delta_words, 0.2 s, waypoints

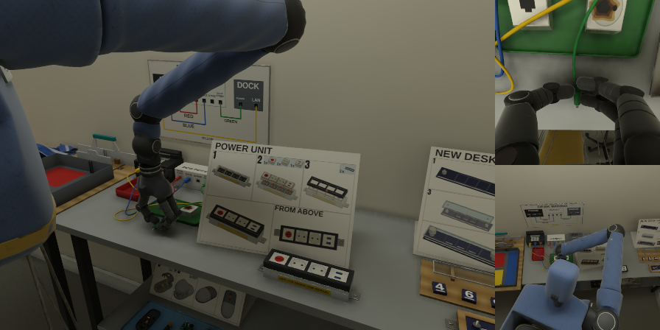R -269 578 929, 3 100 5, 88 0 -47, 4, tips 0 -15 158, 15 7 160, -15 15 160. Base. Camera 593, 0 38 92, 100 0 0

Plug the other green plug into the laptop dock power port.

R up 6 close 4t500502499i500497498m500499499 B500500500
